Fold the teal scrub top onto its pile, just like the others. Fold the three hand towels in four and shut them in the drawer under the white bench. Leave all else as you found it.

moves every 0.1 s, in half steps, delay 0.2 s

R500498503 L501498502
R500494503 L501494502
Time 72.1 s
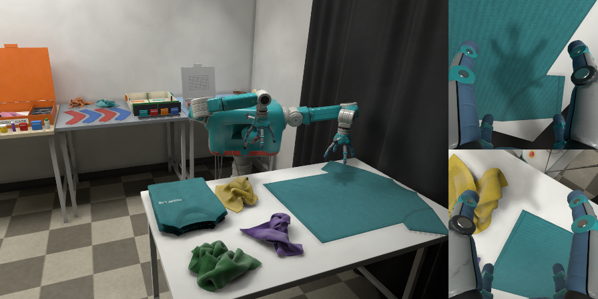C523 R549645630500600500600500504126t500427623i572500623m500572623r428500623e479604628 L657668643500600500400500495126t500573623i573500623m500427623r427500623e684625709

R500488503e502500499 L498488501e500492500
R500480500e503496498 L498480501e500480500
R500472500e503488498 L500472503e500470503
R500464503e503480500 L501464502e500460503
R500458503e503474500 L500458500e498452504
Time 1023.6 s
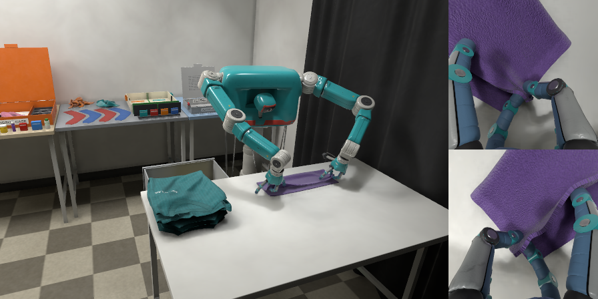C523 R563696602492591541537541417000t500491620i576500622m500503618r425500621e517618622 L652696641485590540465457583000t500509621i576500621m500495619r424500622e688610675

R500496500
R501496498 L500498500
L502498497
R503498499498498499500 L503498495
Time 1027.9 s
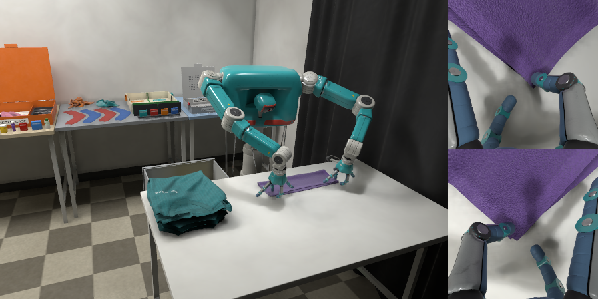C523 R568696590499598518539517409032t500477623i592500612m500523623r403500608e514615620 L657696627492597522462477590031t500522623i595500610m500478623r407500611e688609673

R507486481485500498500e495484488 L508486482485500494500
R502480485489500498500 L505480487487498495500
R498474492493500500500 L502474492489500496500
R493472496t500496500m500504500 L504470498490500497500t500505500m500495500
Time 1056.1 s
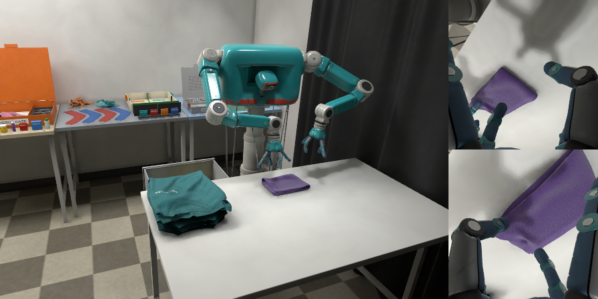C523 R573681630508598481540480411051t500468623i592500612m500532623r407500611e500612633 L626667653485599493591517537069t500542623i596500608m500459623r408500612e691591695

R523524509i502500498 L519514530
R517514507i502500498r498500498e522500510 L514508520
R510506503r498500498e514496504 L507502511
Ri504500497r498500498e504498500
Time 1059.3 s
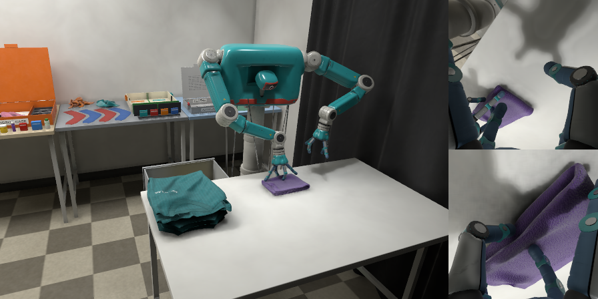C523 R580698631512595471537468413005t500488616i592500613m500507614r411500615e508617643 L631670660484598493592518536069t500542623i596500608m500459623r408500612e694588702

R498498499495500497500t500505500i495500504m500493499
R501498498495500497500t500504500i496500503m500494499r502500501
R501498498494500499500t500506499m500495499
R501500498492500498500t500505500i498500501m500497501
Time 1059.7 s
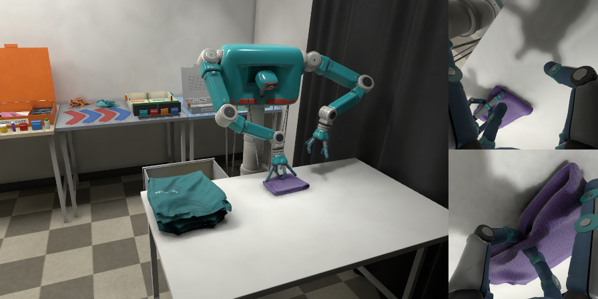C523 R580698630514593467536464414006t500487620i586500617m500506616r415500618e507618644 L631670660484598493592518536069t500542623i596500608m500459623r408500612e694588702

R500500500495500497500t500503500m500499502
Rt500502500m500500502r498500498
Rt500501500m500501502r496500497
Rm500502502r494500496
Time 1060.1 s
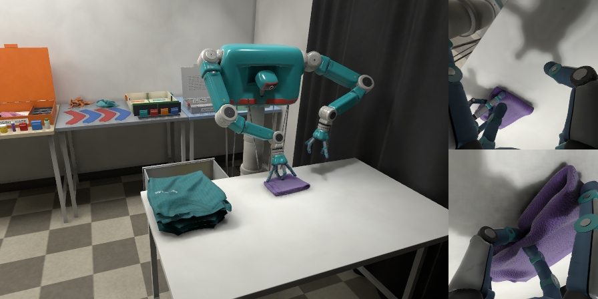C523 R580698630515592464536461415007t500488622i585500617m500508620r417500619e507618644 L631670660484598493592518536069t500542623i596500608m500459623r408500612e694588702

Rt500500501i501500499m500503502r493500495
Ri503500498m500503502r492500494
Rt500499501i504500497r493500495
Ri505500496r494500495
Ri505500497r494500496
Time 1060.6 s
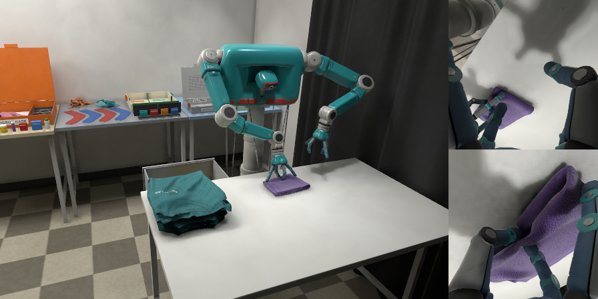C523 R580698630515592464536461415009t500487623i587500616m500510621r412500615e507618644 L631670660484598493592518536069t500542623i596500608m500459623r408500612e694588702

Ri504500497
Ri503500498r496500497
R500498500m500502501r498500498
Ri502500499
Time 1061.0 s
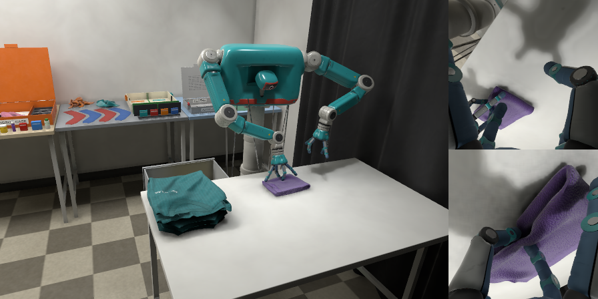C523 R580698630515592464536461415010t500487623i592500612m500510621r408500612e507618644 L631670660484598493592518536069t500542623i596500608m500459623r408500612e694588702

hold
Ri501500499
R500496500i503500497m500502501r497500498
Rt500505500m500498501
R500494500e502494492
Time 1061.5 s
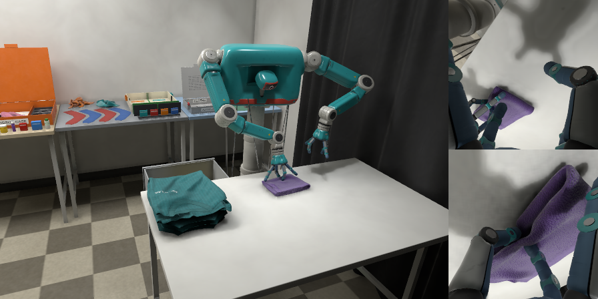C523 R581698630515592464536461415010t500487623i593500612m500511622r406500610e507618644 L631670660484598493592518536069t500542623i596500608m500459623r408500612e694588702

R500492500t500505500
R500490500t500505500i503500497m500496501
R500490500t500506499m500495500
R501490498t500507499m500494499
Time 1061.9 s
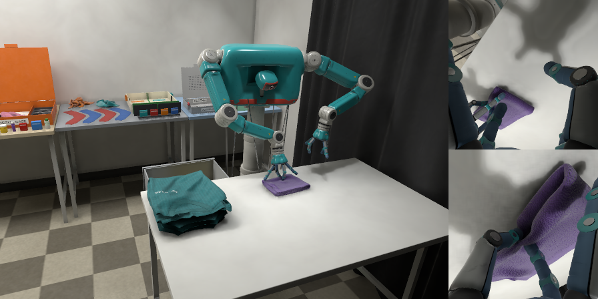C523 R580697630515592464536461415006t500491624i593500611m500511624r404500609e507617643 L631670660484598493592518536069t500542623i596500608m500459623r408500612e694588702

R501490498498500499500t500507499m500491500
R501488498t500504498m500492498
R501486498497500498500t500515491i502500498m500478487r502500501
R501484498t500526483i499500501m500466473r504500504
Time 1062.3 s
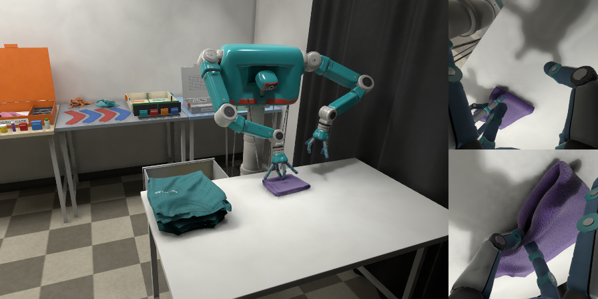C523 R581694629516592463535460415004t500492626i593500611m500509626r404500609e507617642 L631670660484598493592518536069t500542623i596500608m500459623r408500612e694588702

R499484497496500500500t500530478i497500503m500461465r505500504
R499484497i495500504r505500504
R501484498497500498500i495500504m500461466r505500504
R501484498r505500504
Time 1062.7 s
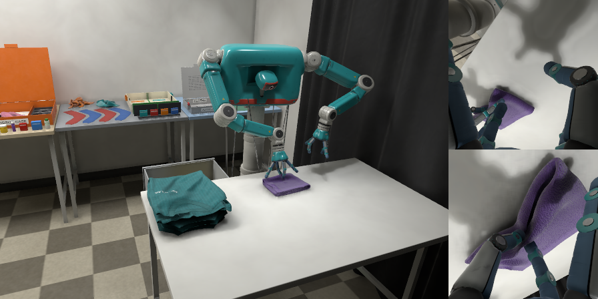C523 R581692629516591461535458417002t500494625i590500614m500509626r408500612e506617641 L631670660484598493592518536069t500542623i596500608m500459623r408500612e694588702

R501486498498500499500i497500502r506500504
R502490501r506500504
R500494500i498500501r506500504
Ri498500501r506500503
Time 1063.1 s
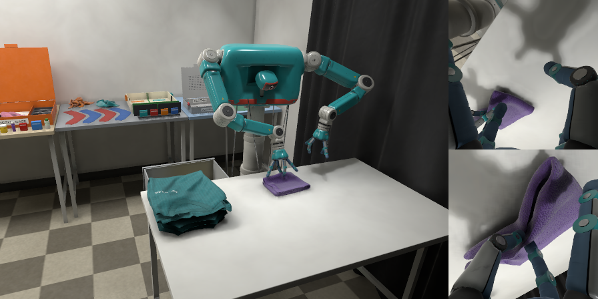C523 R581689628517590460535456417002t500494625i585500617m500509626r415500617e505616640 L631670660484598493592518536069t500542623i596500608m500459623r408500612e694588702

Ri497500502r504500502
Ri496500502
Rr503500502
R500496500i498500501r504500502
R501492498i498500501r503500501
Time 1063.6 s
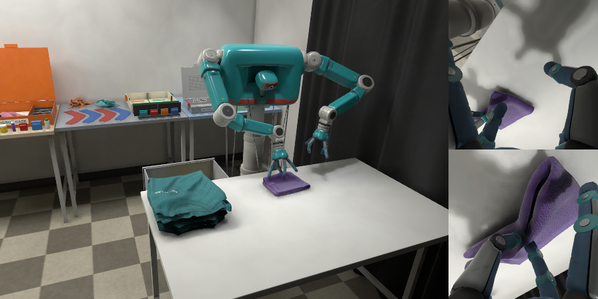C523 R581689628517590460535456417002t500494625i581500620m500509626r420500620e505616640 L631670660484598493592518536069t500542623i596500608m500459623r408500612e694588702

R503488495498500499500i497500501r501500500
R502484492i498500501r501500500
R502480492498502499500i498500501
R502478489i497500501
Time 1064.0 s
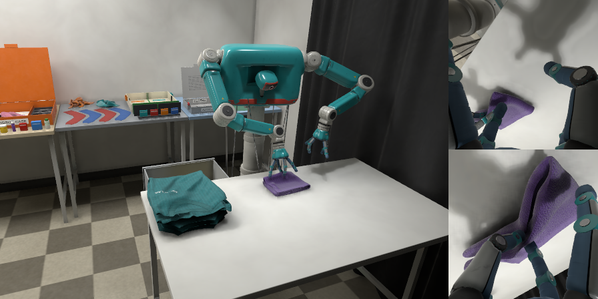C523 R582688627517590459535456417002t500494625i578500621m500509626r423500621e505615639 L631670660484598493592518536069t500542623i596500608m500459623r408500612e694588702

R502478489500502500500i498500501
R502476489499502502500i498500501
R501474491
R500474493498502499500
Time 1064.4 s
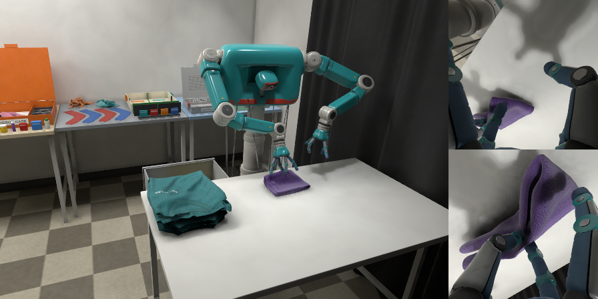C523 R582684625517590459534456417002t500494625i576500622m500509626r424500622e505614637 L631670660484598493592518536069t500542623i596500608m500459623r408500612e694588702

R497474494e496490486
R498474496498502499500e496488486
R497474498498504499500
R494474499
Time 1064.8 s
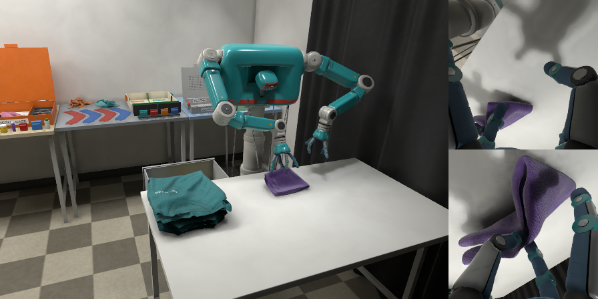C523 R582678623517589458532454417002t500494625i576500622m500509626r424500622e504612635 L631670660484598493592518536069t500542623i596500608m500459623r408500612e694588702

R494474499500502500500
R492474498500504500500
R494474499
R491474499
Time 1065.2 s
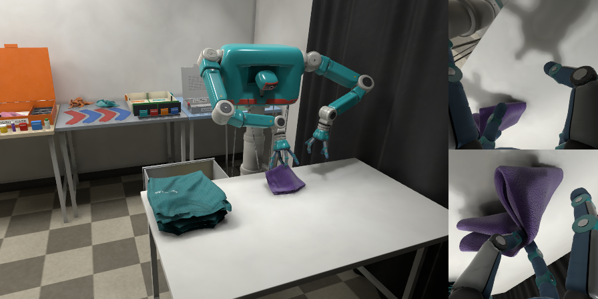C523 R581673622516589457531454417002t500494625i576500622m500509626r424500622e503611633 L631670660484598493592518536069t500542623i596500608m500459623r408500612e694588702

R489474498497502501500
R490474497497504501500
R492476498
R492478498500502500500
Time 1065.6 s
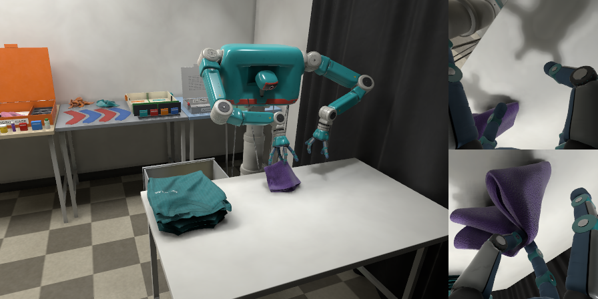C523 R579668622515588456529453417002t500494625i576500622m500509626r424500622e501610631 L631670660484598493592518536069t500542623i596500608m500459623r408500612e694588702

R494482499500502500500
R496488500
R497492501
hold
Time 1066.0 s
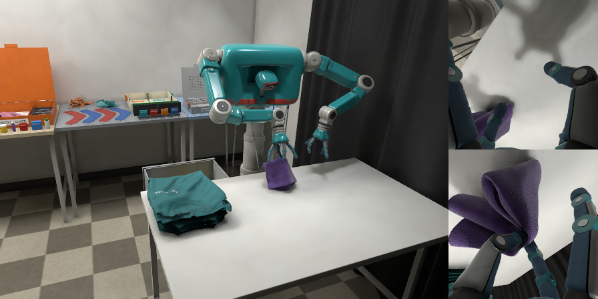C523 R577664621514588455528453416002t500494625i576500622m500509626r424500622e500609630 L631670660484598493592518536069t500542623i596500608m500459623r408500612e694588702

hold
hold
hold
hold
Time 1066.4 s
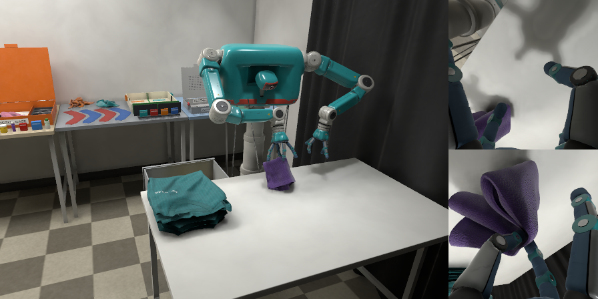C523 R577664621514588455528453416002t500494625i576500622m500509626r424500622e500609630 L631670660484598493592518536069t500542623i596500608m500459623r408500612e694588702

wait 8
R499496502501502498500
R501494503502506497500
R502492504504508498500
R506488506507514495500e507498500
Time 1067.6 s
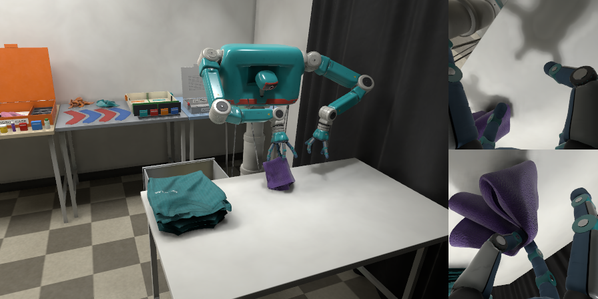C523 R577664621514589456525454415002t500494625i576500622m500509626r424500622e499609630 L631670660484598493592518536069t500542623i596500608m500459623r408500612e694588702

R508484507511520493500e508502502
R509480508514524492500
R507480511517526491500
R507480511518528490500
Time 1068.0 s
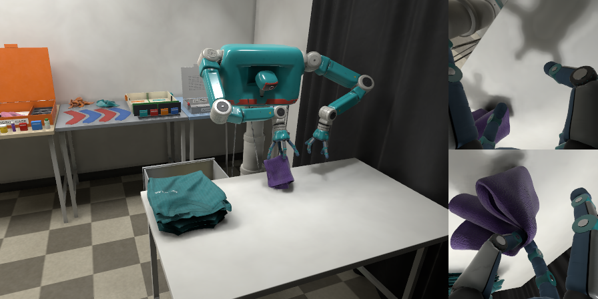C523 R579661623513591461512460409002t500494625i576500622m500509626r424500622e501610631 L631670660484598493592518536069t500542623i596500608m500459623r408500612e694588702

R509482512516528489500
R509484512515528490500
R508486514517528491500
R508488514518528490500
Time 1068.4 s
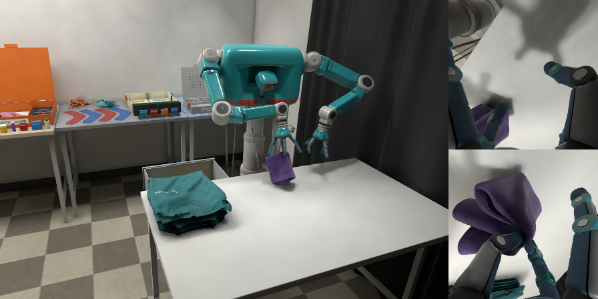C523 R581658626513595471487473405001t500494625i576500622m500509626r424500622e502612634 L631670660484598493592518536069t500542623i596500608m500459623r408500612e694588702

R508490514516528489500
R506494513514530492500
R507496516515530495500e511508516
R509496517514530496500
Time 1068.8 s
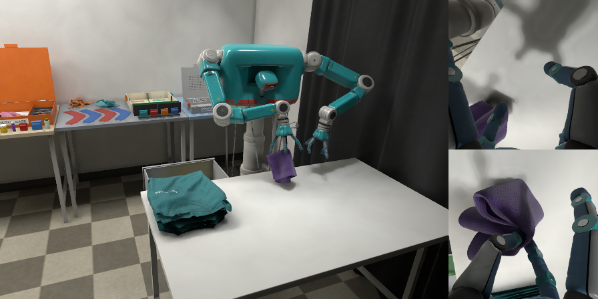C523 R582656628514597479468484407001t500494625i576500622m500508626r424500622e504616638 L631670660484598493592518536069t500542623i596500608m500459623r408500612e694588702

R509498517513532498500
R509498519513532498500
R508498521513532498500
R508498521513532498500e515502511
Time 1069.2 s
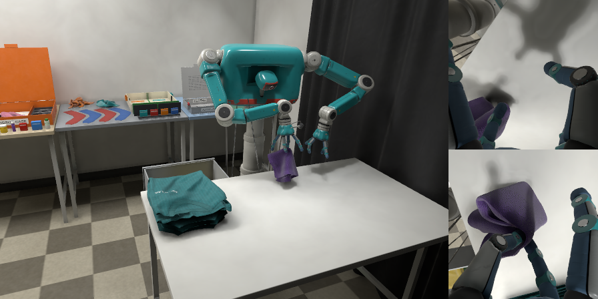C523 R584657632512598485447494415001t500494625i576500622m500508626r424500622e507617643 L631670660484598493592518536069t500542623i596500608m500459623r408500612e694588702

R508498521512532500500e512494500
R507498520512532500500e509492496
R504500521513532498500e505494496
R502500520513532498500e501496494
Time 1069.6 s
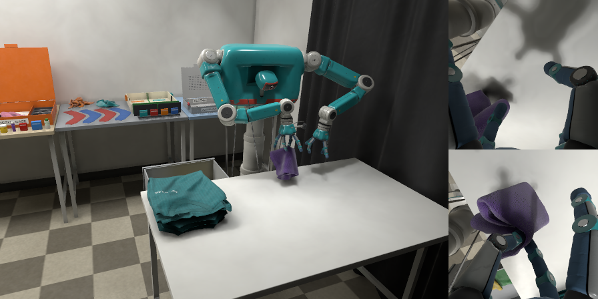C523 R586657636510599492428501430001t500494625i576500622m500508626r424500622e510617644 L631670660484598493592518536069t500542623i596500608m500459623r408500612e694588702

R499500518514532499500e500498496
R494504515514530496500e493508505
R488508512512528495500e484518516
R480516507512522495500e477528528
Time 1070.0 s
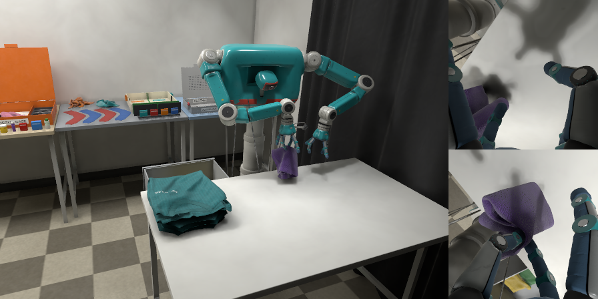C523 R586658640510600499414508449001t500494625i576500622m500508626r424500622e510617644 L631670660484598493592518536069t500542623i596500608m500459623r408500612e694588702

R475524504510518494500
R470526499509514493500
R470524496506508494500
R468522495504504493500
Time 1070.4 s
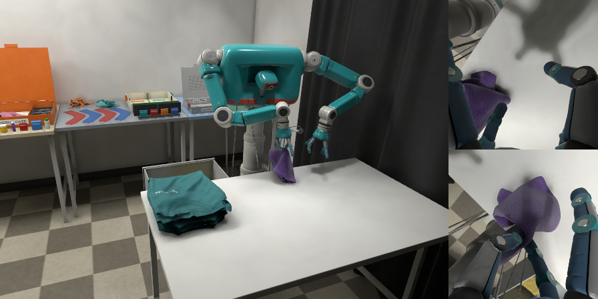C523 R580663641515599505408516464001t500494625i576500622m500508626r424500622e503623649 L631670660484598493592518536069t500542623i596500608m500459623r408500612e694588702

R466520494501502494500
R466520491501500494500
R464518490503500495500
R464518490503500495500
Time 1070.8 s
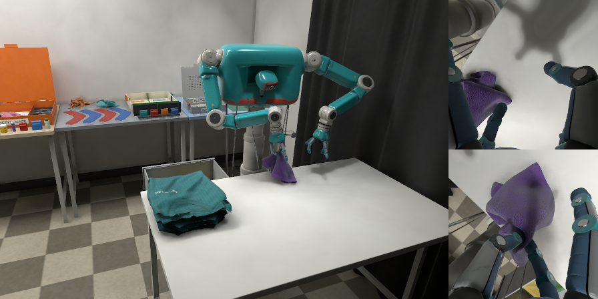C523 R574668640519598507409520465001t500494625i576500622m500508626r424500622e494626650 L631670660484598493592518536069t500542623i596500608m500459623r408500612e694588702

R466516491503500495500
R465518493501500494500
R465518493501500494500
R465520493503500495500
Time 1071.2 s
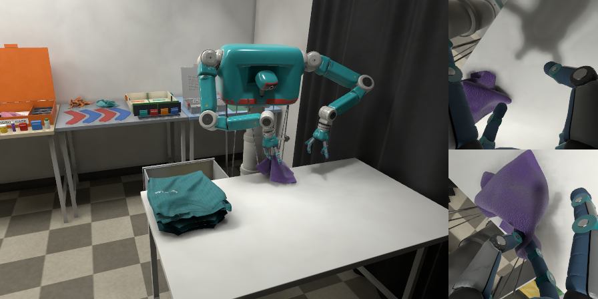C523 R566672638523597509410524465001t500494625i576500622m500508626r424500622e485628652 L631670660484598493592518536069t500542623i596500608m500459623r408500612e694588702

R467518492503500495500
R466518491501500494500e460500504
R466518491501500494500
R466516494503500495500
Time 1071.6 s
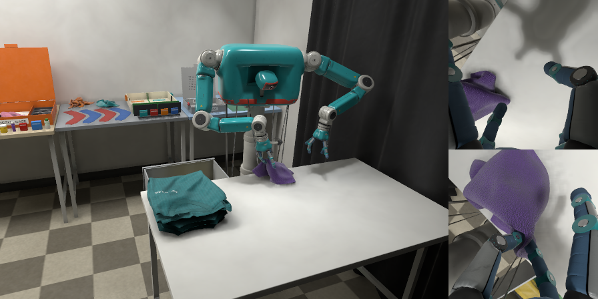C523 R558677636527596510411529465001t500494625i576500622m500508625r424500622e477629654 L631670660484598493592518536069t500542623i596500608m500459623r408500612e694588702

R473514495502502497500
R481510496
R486506496501500498500
hold
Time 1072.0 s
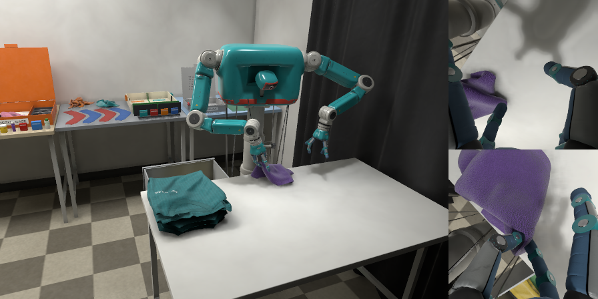C523 R553680635530595511411532466001t500494625i576500622m500508625r424500622e471629655 L631670660484598493592518536069t500542623i596500608m500459623r408500612e694588702

hold
hold
E495505
E478524
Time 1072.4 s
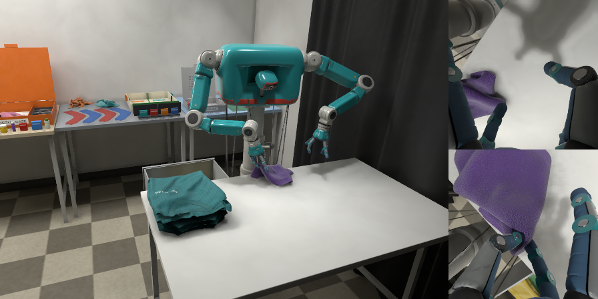C523 R552680634530595512412532466001t500494625i576500622m500508625r424500622e470629656 L631670660484598493592518536069t500542623i596500608m500459623r408500612e694588702

E456547
E443561
E452552
hold
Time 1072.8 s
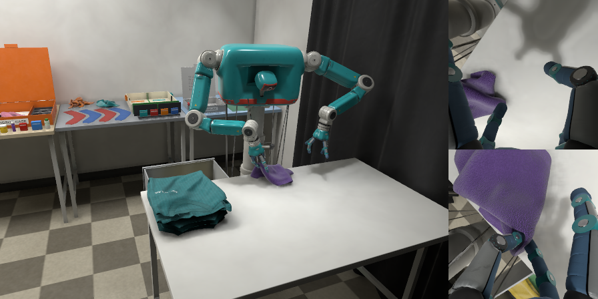C523 R552680634530595512412532466001t500494625i576500622m500508625r424500622e470629656 L631670660484598493592518536069t500542623i596500608m500459623r408500612e694588702

hold
hold
hold
hold
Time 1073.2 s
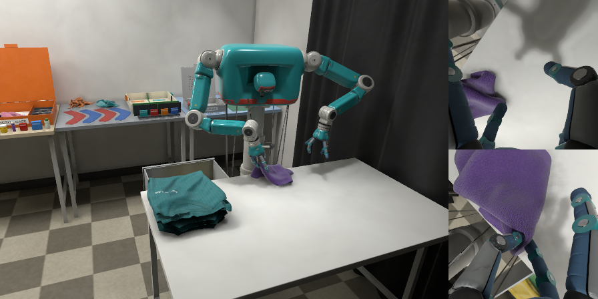C523 R552680634530595512412532466001t500494625i576500622m500508625r424500622e470629656 L631670660484598493592518536069t500542623i596500608m500459623r408500612e694588702

hold
L500498500t500499500m500501500
R502490501498498499500 L499494496501498504500t500491500m500509500
R504480499498496499500 L499490489500492508500t500488500m500512500
R507468496498494499500 L499486481498486512500t500498500m500504499
R510458495498492499500 L497482474500482515500t500490497i497500502m500516495r498500498
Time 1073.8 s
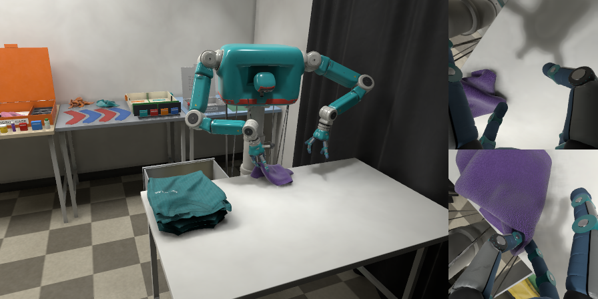C523 R553678634530595511412532464001t500494625i576500622m500508625r424500622e470628655 L631669658480598492589521539053t500533623i596500608m500467623r408500612e694587702

R512450493498490501500 L496478470501478519500t500498499i499500500m500503499r496500497
R517444492496490501500 L496476465500474521500t500488497i498500502m500516496r498500498
R519442491496488501500e519482464 L495476467499474523500t500500501i502500499m500497502r496500496
R517442491496488501500 L495478467499474523500t500496500i501500500m500506499r497500497
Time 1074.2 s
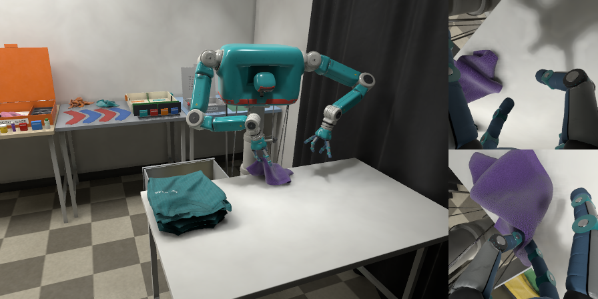C523 R555669632529595511415531458001t500494625i576500622m500508625r424500622e473626650 L630665652470595489580532552040t500528621i595500609m500474621r407500612e695584702

R518442489496488501500 L495480469501474523500t500504502i501500499m500493502r498500498
R518442489494486500500 L495482469501476523500m500495502
R520444489492484500500 L496482470501478525500
R520444489492482500500 L496484470502480528500r498500498
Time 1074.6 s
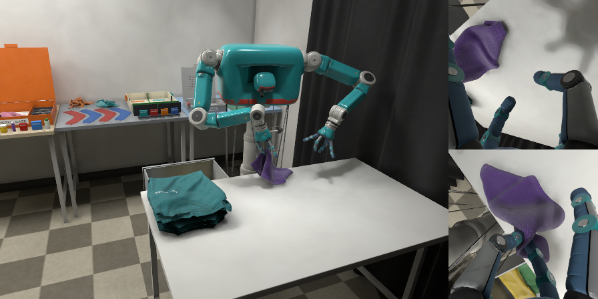C523 R560655630527596510420528447001t500494625i576500622m500508625r424500622e477622643 L629661644455587481559545567042t500529623i596500609m500473623r409500613e696583703

R522444488492482498500 L496484470504480528500
R524444484492482498500 L495484469505480526500
R521446485492482498500 L493486473503480526500r496500497
R521446485490480499500 L495488474503480526500
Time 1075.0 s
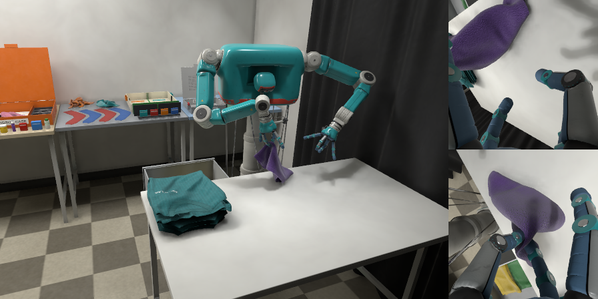C523 R564645627527596508427526437001t500494625i576500622m500508625r424500622e483617636 L628658638443579477541552575044t500529623i596500608m500471623r410500614e696583703

R521444485490480499500 L498490479503480526500
R521444485492482498500e525464466 L498490479502480528500r497500497
R519444487492482498500e518458461 L497492482504480528500r497500497
R516444488492482498500e513446456 L498492485506482529500r497500497
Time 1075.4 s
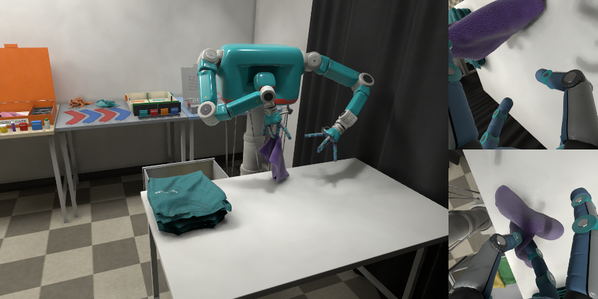C523 R569632623528596506438522425001t500494625i576500622m500508626r424500622e489610629 L627656632431565467515557581045t500529623i596500608m500471623r407500611e694587706

R515442490492482500500e514446460 L498492487506486529500r498500498
R515442490492482500500e517452470 L500492487506488529500
R515442490492482498500e514444469 L500492487506488529500
R515442490492482498500e510440467 L499492489506488529500r496500496
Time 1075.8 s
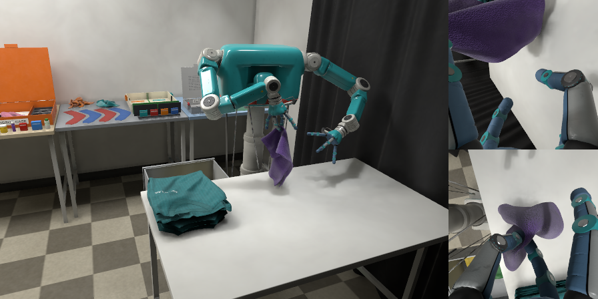C523 R572622621528596504448518417001t500494625i576500622m500508626r424500622e492599621 L626654629423552463497555584045t500529623i596500608m500471623r408500612e691595710

R514442488492482498500 L498494491506488529500
R514442489492482498500 L500494492508488529500
R513442491492482500500e516454482 L499496496507486531500
R513440491492482500500e509436476 L499498498505488531500
